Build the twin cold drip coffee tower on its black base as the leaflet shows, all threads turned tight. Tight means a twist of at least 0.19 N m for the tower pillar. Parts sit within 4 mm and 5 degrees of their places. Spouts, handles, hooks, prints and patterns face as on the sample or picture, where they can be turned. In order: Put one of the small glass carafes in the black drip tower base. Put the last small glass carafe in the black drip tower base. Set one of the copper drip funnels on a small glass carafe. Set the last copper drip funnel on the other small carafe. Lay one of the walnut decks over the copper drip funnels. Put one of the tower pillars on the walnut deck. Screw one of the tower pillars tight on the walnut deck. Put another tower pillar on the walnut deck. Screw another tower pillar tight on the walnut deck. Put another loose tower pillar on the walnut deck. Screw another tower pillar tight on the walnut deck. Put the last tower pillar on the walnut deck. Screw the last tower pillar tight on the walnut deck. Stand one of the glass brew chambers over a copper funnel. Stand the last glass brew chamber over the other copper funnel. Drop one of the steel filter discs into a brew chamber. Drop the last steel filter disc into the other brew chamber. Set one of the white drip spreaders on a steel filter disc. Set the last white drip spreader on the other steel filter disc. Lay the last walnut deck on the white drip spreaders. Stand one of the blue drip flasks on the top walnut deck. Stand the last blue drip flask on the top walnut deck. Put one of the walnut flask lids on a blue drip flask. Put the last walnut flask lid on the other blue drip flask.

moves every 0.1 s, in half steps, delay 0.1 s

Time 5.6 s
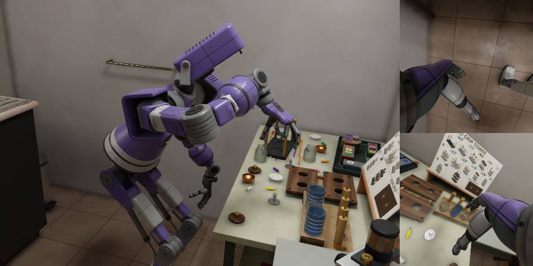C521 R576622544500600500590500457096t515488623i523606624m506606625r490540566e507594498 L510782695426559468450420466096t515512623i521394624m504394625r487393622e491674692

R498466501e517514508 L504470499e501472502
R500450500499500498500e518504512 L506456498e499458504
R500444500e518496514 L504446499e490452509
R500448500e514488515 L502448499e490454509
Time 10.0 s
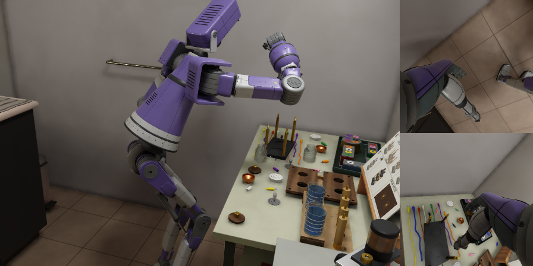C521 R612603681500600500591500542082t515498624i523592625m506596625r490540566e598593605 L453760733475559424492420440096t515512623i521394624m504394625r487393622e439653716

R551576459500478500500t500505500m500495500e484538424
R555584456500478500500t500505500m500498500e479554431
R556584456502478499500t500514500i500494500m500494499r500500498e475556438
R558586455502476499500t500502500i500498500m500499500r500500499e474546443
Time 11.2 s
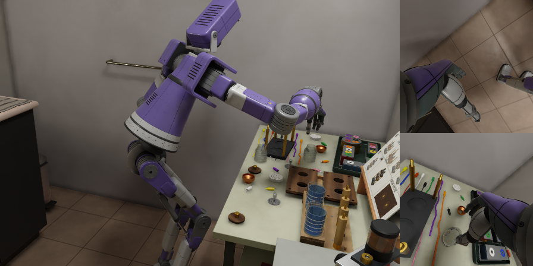C521 R643654657500600500565500576066t515507624i524587625m506588625r490540566e586614577 L453760733475560424492420440096t515512623i521394624m504394625r487393622e439653716

R502532499
R500514500500500500500
R500504500
hold
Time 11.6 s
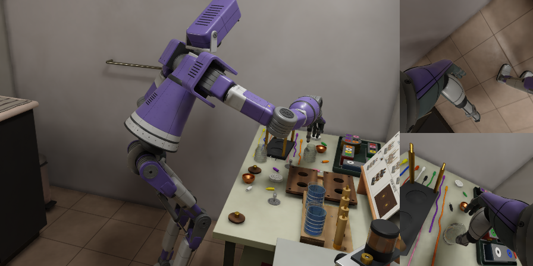C521 R644662656500600500564500577066t515507624i524587625m506588625r490540566e585617577 L453760733475560424492420440096t515512623i521394624m504394625r487393622e439653716

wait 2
R502500491
R504504484
R502514485e497494490
R500524494
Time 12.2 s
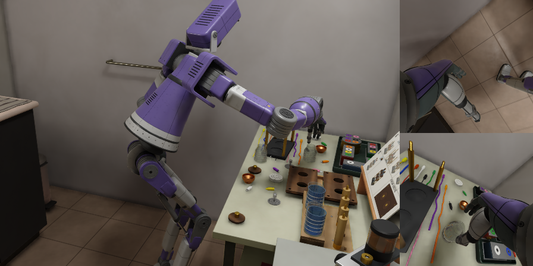C521 R644662654500600500564500577066t515507624i524587625m506588625r490540566e585617576 L453760733475560424492420440096t515512623i521394624m504394625r487393622e439653716

R500530500
R501536502
R500530500
R500522500
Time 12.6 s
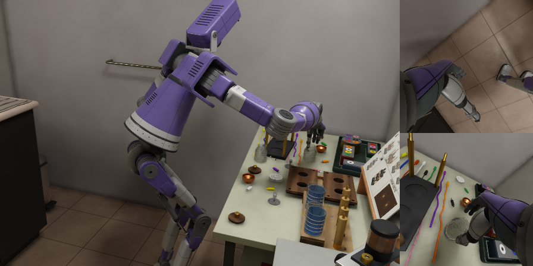C521 R644669654500600500564500577066t515507624i524587625m506588625r490540566e584618576 L453760733475560424492420440096t515512623i521394624m504394625r487393622e439653716

hold
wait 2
R500500500t500503500i500497500m500497500
Rt500505500i500495500m500495500
Rt500505500i500495500m500495500
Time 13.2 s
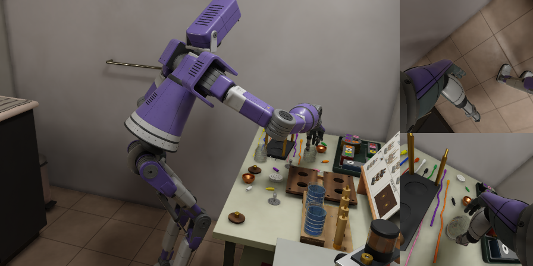C521 R644671654500600500564500577065t515507624i524586625m506587625r490540566e584619576 L453760733475560424492420440096t515512623i521394624m504394625r487393622e439653716

Rt500505500i500495500m500495500
Rt500504500i500495500m500495500
Rt500504500i500495500m500495500
Rt500504500i500495500m500495500
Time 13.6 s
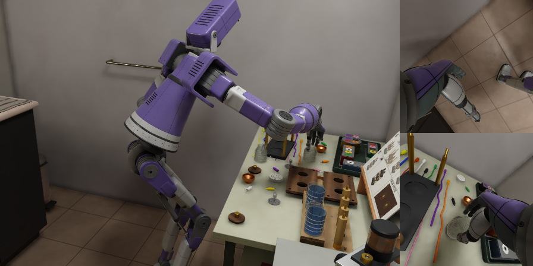C521 R644671654500600500564500577052t515513624i523579625m506580625r490540566e584619576 L453760733475560424492420440096t515512623i521394624m504394625r487393622e439653716

Rt500504500i500495500m500495500
Rt500504500i500495500m500495500
Rt500504500i500495500m500495500
Rt500504500i500495500m500495500
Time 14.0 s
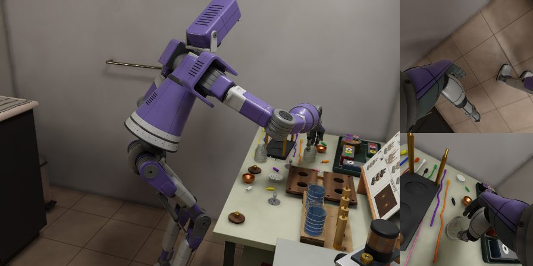C521 R644671654500600500564500577042t515517624i523574625m506575625r490540566e584619576 L453760733475560424492420440096t515512623i521394624m504394625r487393622e439653716

Rt500501500i501500500m500495500
Rt500499500i500501500m500495500
Rt500506499i499496499m500498499
Rt501515497i499492498m500496497r500500497
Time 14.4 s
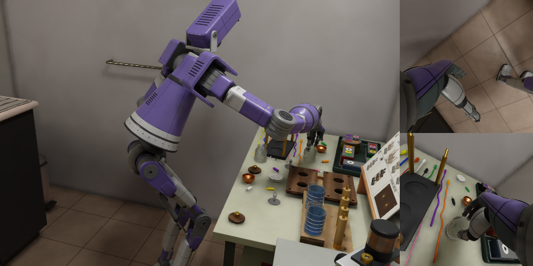C521 R644671654500600500564500577038t515518625i524572626m506569626r490540566e584619576 L453760733475560424492420440096t515512623i521394624m504394625r487393622e439653716

Rm500496498
Rt501515497i499493499m500494498r500500497
Rt501516497i499492499r500500497
Rm500493498
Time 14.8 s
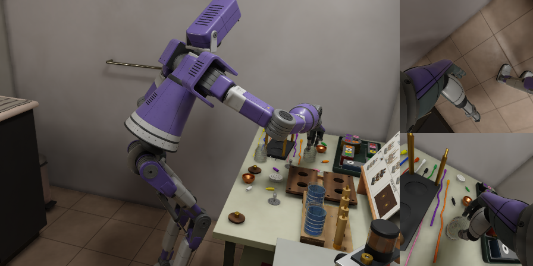C521 R644671654500600500564500577035t515520624i524570625m506569625r490540563e584619576 L453760733475560424492420440096t515512623i521394624m504394625r487393622e439653716

Rt501516497i499491498r500500497
Rt501517497r500501497
hold
R500496500t501518496i499491498r500501497
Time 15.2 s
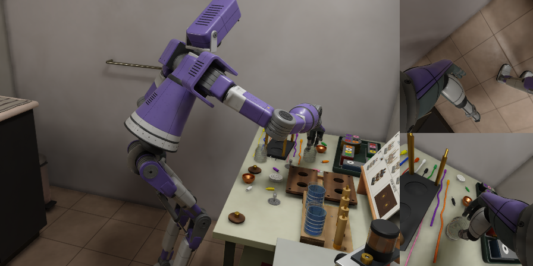C521 R644671654500600500564500577034t515521624i524570626m506569625r490540559e584619576 L453760733475560424492420440096t515512623i521394624m504394625r487393622e439653716

R500490500m500492498r500501498
R500482500t502519496i499490498
R499476502m500492497r500501499
R493460512500496500500r500501499
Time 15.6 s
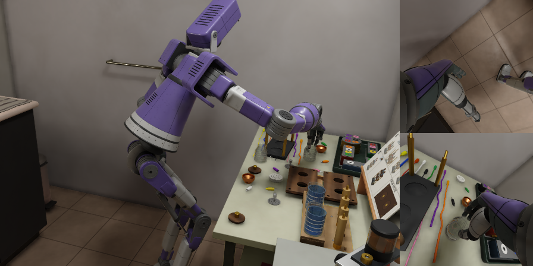C521 R644669654500600500564500577034t515521624i524570626m506569625r490542557e584619576 L453760733475560424492420440096t515512623i521394624m504394625r487393622e439653716

R484450525500492500500t502521495i498488497m500490497r500501499
R468450550500484500500m500491497
R453464571498478501500
R446470585500474500500
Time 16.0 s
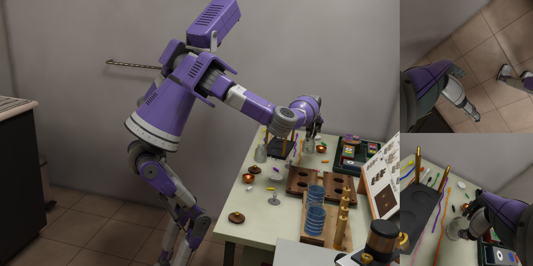C521 R640660659500600500559500581034t515521624i524570626m506569625r490543556e586616578 L453760733475560424492420440096t515512623i521394624m504394625r487393622e439653716

R441474590500472500500
R443476588500472500500e521496554
R443478588501472502500
R445488587501472502500
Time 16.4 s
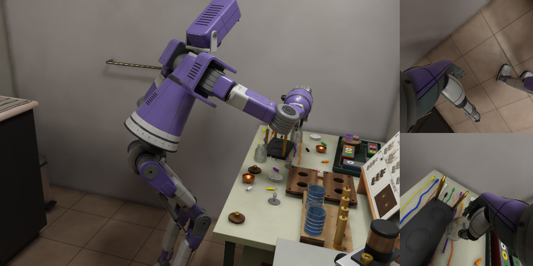C521 R629655677500600500542500591034t515521624i524570626m506569625r490543556e590617588 L453760733475560424492420440096t515512623i521394624m504394625r487393622e439653716

R447504581500474500500
R460530558502482499500
R476546535502490499500
R491544513
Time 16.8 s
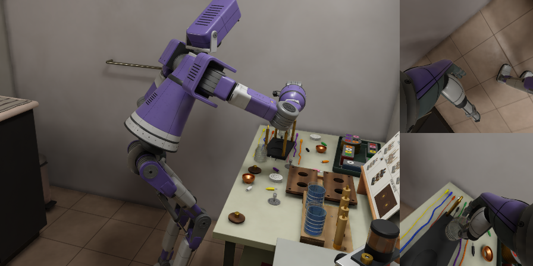C521 R618656694500600500526500597034t515521624i524570626m506569625r490543556e592619600 L453760733475559424492420440096t515512623i521394624m504394625r487393622e439653716

R497530505500498500500
R500514500
R500504500
hold
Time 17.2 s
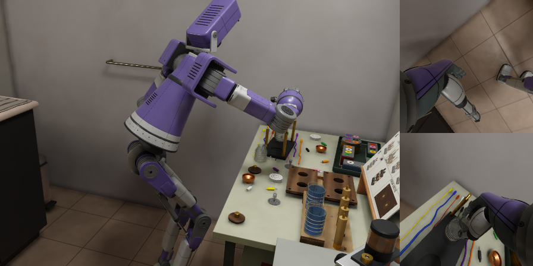C521 R617663695500600500524500597034t515521624i524570626m506569625r490543556e590622602 L453760733475560424492420440096t515512623i521394624m504394625r487393622e439653716

hold
hold
R501498496
R502498493501500502500
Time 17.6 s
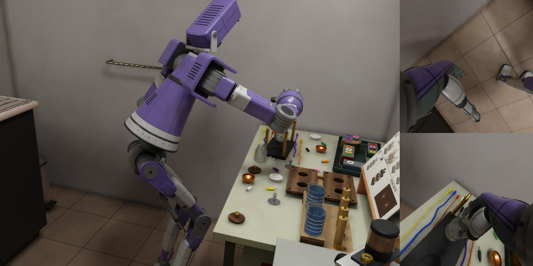C521 R617663695500600500524500597034t515521624i524570626m506569625r490543556e590622601 L453760733475560424492420440096t515512623i521394624m504394625r487393622e439653716

R504500491
R504500491501500502500
R500502494
R499506498
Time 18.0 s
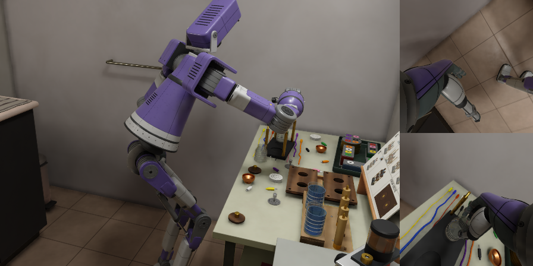C521 R618663694499600500524500597034t515521624i524570626m506569625r490543556e590622600 L453760733475560424492420440096t515512623i521394624m504394625r487393622e439653716

R500514500
R500518500
R500518500
R500514500
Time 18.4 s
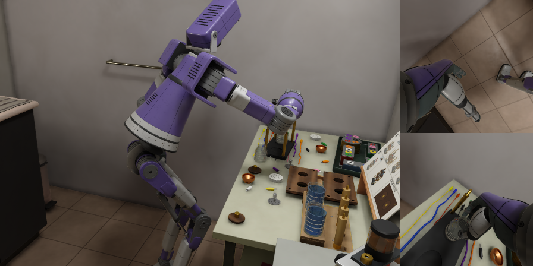C521 R618664693499600500524500597034t515521624i524570626m506569625r490543556e590623600 L453760733475560424492420440096t515512623i521394624m504394625r487393622e439653716

R500510500
R500508500
hold
hold
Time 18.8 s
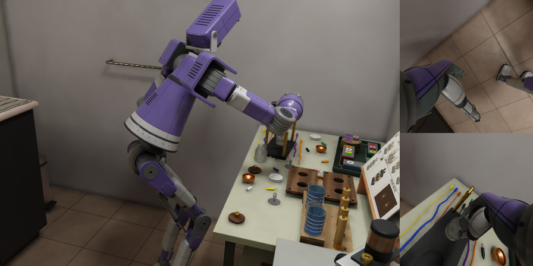C521 R618667693498600500524500597034t515521624i524570626m506569625r490543556e589624600 L453760733475560424492420440096t515512623i521394624m504394625r487393622e439653716

R500502500t502516497i499491498m500493498
Rt500506499i500497499m500498499
Rt500499500i500501500m500501500
Rt500499500i500501500m500501500
Rt500498500i500502500m500502500
Rt500498500i500502500m500502500
Rt500495500i500506500m500507500r500499502
Rt500491500i499511500m500512500r500499505
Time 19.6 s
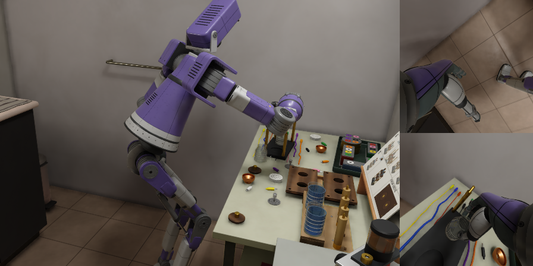C521 R618668693498600500524500597039t515518625i524573626m506572625r490543556e589624600 L453760733475560424492420440096t515512623i521394624m504394625r487393622e439653716

Rt500489500i499513500m500514500r500497506
Rt500493500r500498506
Rr500499505
hold
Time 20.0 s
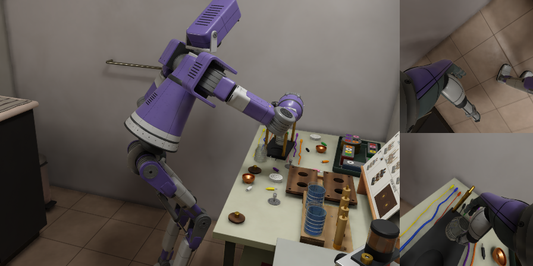C521 R618668693498600500524500597065t515507625i523586626m506587625r490540563e589624600 L453760733475560424492420440096t515512623i521394624m504394625r487393622e439653716

Rr500500502
R500498500
R500496500r500500501
R500488500
R498478499
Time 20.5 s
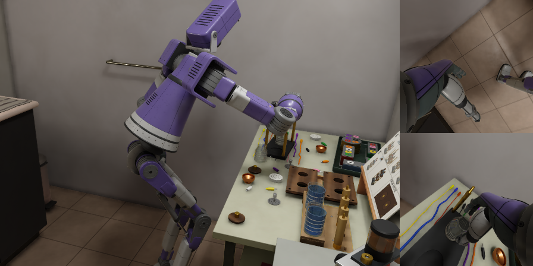C521 R618667693499600500524500597066t515507625i523587626m506587625r490540566e589624600 L453760733475560424492420440096t515512623i521394624m504394625r487393622e439653716

R491462490500494500500
R482452478500486500500e508474475
R464462460500474500500e501476456
R450478445501466502500
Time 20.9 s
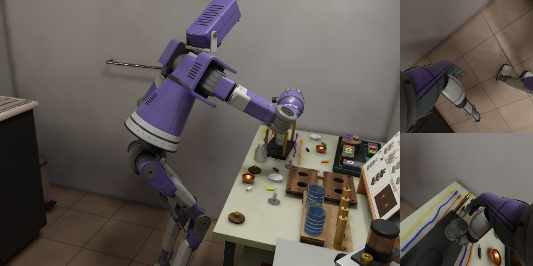C521 R616660691499600501519500598066t515507625i523587626m506587625r490540566e590621597 L453760733475560424492420440096t515512623i521394624m504394625r487393622e439653716

R444490438501462502500
R444492438500460500500
R444492437500460500500
R444492438498460501500
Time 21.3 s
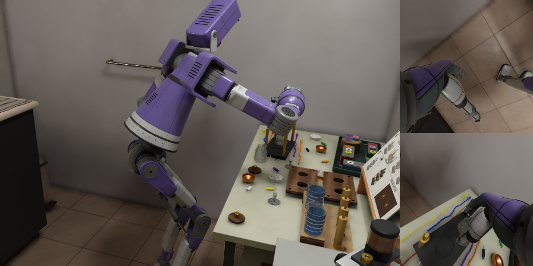C521 R605657679499600501493499600066t515507625i523587626m506587625r490540566e588618586 L453760733475560424492420440096t515512623i521394624m504394625r487393622e440653716

R447492440499460502500
R449492441501460502500
R459492449500460500500
R467492455500460500500
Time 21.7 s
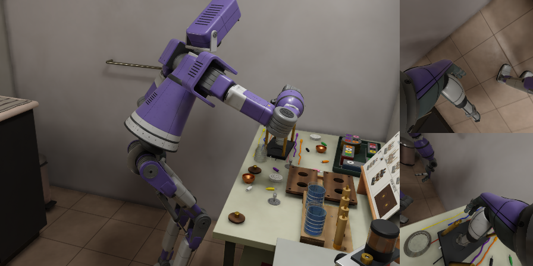C521 R594655667499600500466499594066t515507625i523587626m506587625r490540566e584617576 L453760733475560424492420440096t515512623i521394624m504394625r487393622e440653716

R476490463498460501500
R482490465498460501500
R488490470500462500500
R488492472501462502500e507490502
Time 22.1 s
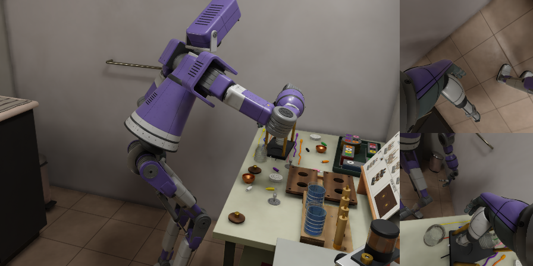C521 R588653658500600500440500580066t515507625i523587626m506587625r490540566e583615572 L453760733475560424492420440096t515512623i521394624m504394625r487393622e440653716

R489494474498460501500
R491496473498460501500
R491502473500460500500
R491512475500462500500
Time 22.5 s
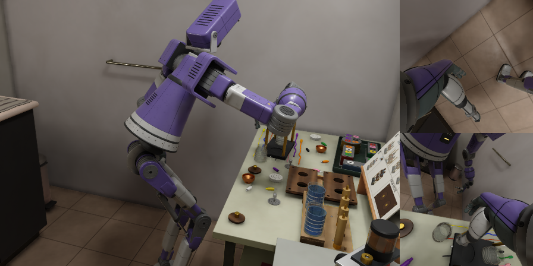C521 R586651653500600500420500560066t515507625i523587626m506587625r490540566e584614573 L453760733475560424492420440096t515512623i521394624m504394625r487393622e439653716

R492534479500472500500
R496550486500482500500
R498548494
R499532498
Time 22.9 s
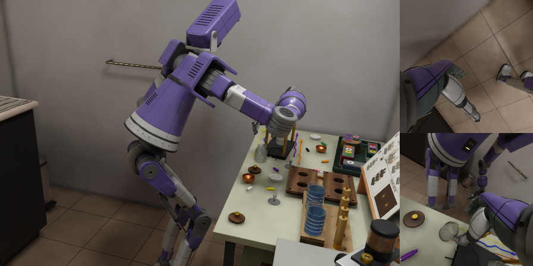C521 R585658648500600500409500542066t515507625i523587626m506587625r490540566e584616574 L453760733475560424492420440096t515512623i521394624m504394625r487393622e439653716

R500518500
R500506500
hold
hold
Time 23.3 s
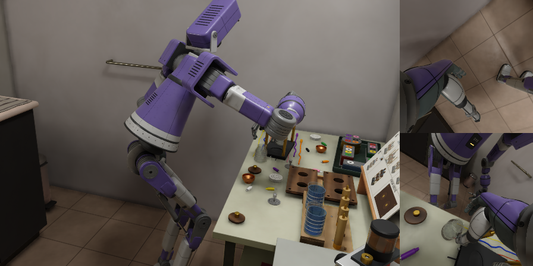C521 R585662648500600500409500541066t515507625i523587626m506587625r490540566e583618574 L453760733475560424492420440096t515512623i521394624m504394625r487393622e439653716

hold
R498512501t500504500i500496500m500495500
R496524501
R496536501498498501500t500504500i500496500m500495500
R498536501t500504500i500496500m500495500
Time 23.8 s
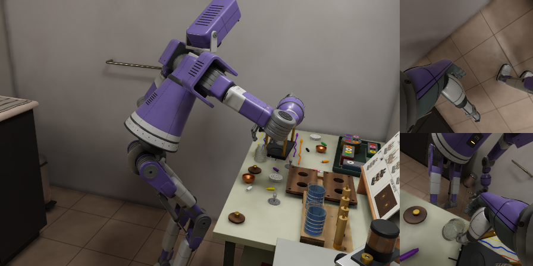C521 R584665648500600500409500541059t515510625i523583626m506583625r490540566e583619574 L453760733475560424492420440096t515512623i521394624m504394625r487393622e439653716

R498530501t500504500i500495500m500495500
R500522500t500504500m500495500
Rt499504500i500495500m500495500
Rt499504500i500495500m500495500
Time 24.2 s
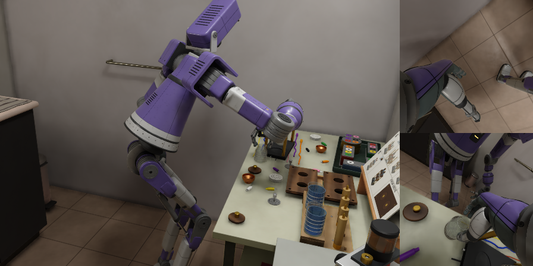C521 R584671648500600499409500540049t516514625i523578626m506577625r490540566e582621575 L453760733475560424492420440096t515512623i521394624m504394625r487393622e439653716

Rt500504500i500495500m500495500
Rt500504500i500494500m500495500
Rt500505500i500494500m500495500
Rt500505500i500494500m500495500
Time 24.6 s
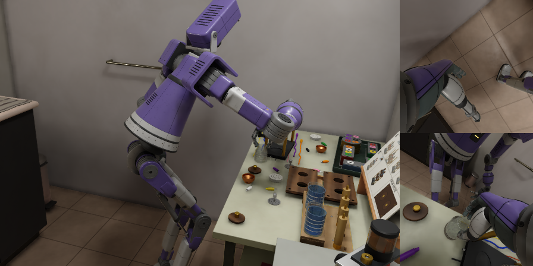C521 R584671648500600499409500540038t515519625i523572626m506570625r490540566e582621575 L453760733475560424492420440096t515512623i521394624m504394625r487393622e439653716

Rt500500499i500499500m500495500
Rt500506499i500496499m500498499
Rt501515497i499493498m500496498r500500498
Rt502519497i499491498m500495498r500500497
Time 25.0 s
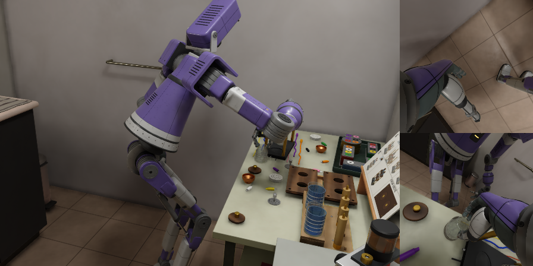C521 R584671648500600499409500540036t515518624i524570626m506567626r490540566e582621575 L453760733475560424492420440096t515512623i521394624m504394625r487393622e439653716

Rm500494498r500500497
Rm500493498r500500497
Rr500500497
R500496500r500500497
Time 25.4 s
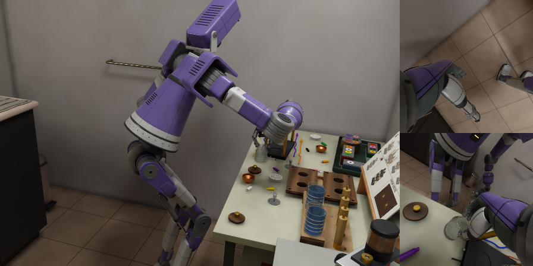C521 R584671648500600499409500540034t515521625i524570626m507568625r490540562e582621575 L453760733475560424492420440096t515512623i521394624m504394625r487393622e439653716

R500490500
R500482500i499490498r500501497
R500474500
R500454500e507476496
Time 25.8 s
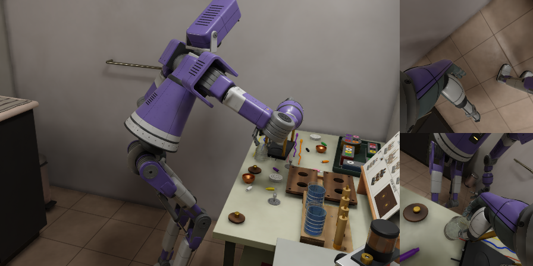C521 R584669648500600499409500540034t515521625i524570626m507568625r490541558e582621575 L453760733475560424492420440096t515512623i521394624m504394625r487393622e439653716

R500434500t502518496i499489497m499492497r500501498
R500412500t502521495i498488497m499491497
R500396500t503523494m499490496r500501499
R500386500500502500500r500501499
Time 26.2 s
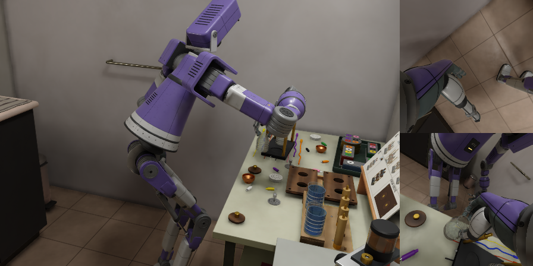C521 R584657648500600500409500540033t515521625i524570626m506567625r490542556e584616574 L453760733475560424492420440096t515512623i521394624m504394625r487393622e440653716

R503390503500504500500i498487496
R511402511500514500500e520458511
R520420521500526500500
R526442528501534502500
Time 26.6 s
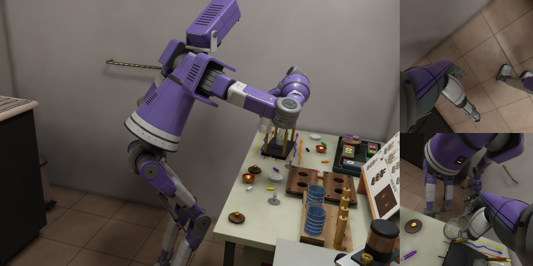C521 R586632650500600500412500547033t515521624i524570625m506567625r490543555e588607576 L453760733475559424492420440096t515512623i521394624m504394625r487393622e439653716

R529462530501538502500
R531478531500540500500
R531488531500540500500
R531494531500538500500
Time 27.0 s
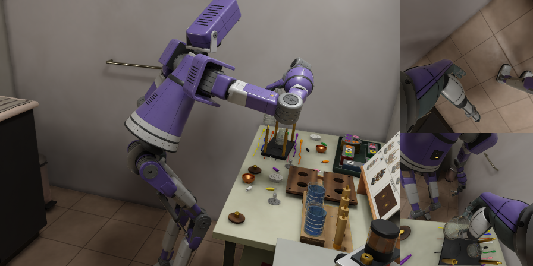C521 R591625656500600500427500569033t515521624i524570625m506567625r490543555e590603578 L453760733475560424492420440096t515512623i521394624m504394625r487393622e439653716

R531498531500538500500
R532502533499540498500
R529506531501540498500
R529510530502538499500
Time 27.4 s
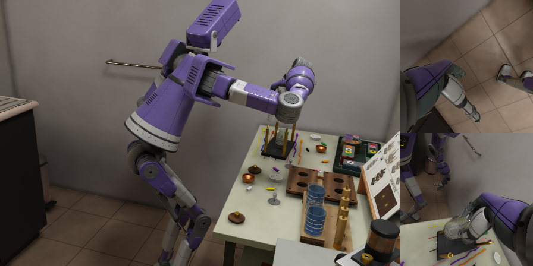C521 R598625663500600499450500586033t515521624i524570625m506567625r490543555e590603580 L453760733475560424492420440096t515512623i521394624m504394625r487393622e439653716

R531516529500538500500e501498502
R531526531500538500500
R529538531502538499500
R523562525502532499500t501522494i499487497
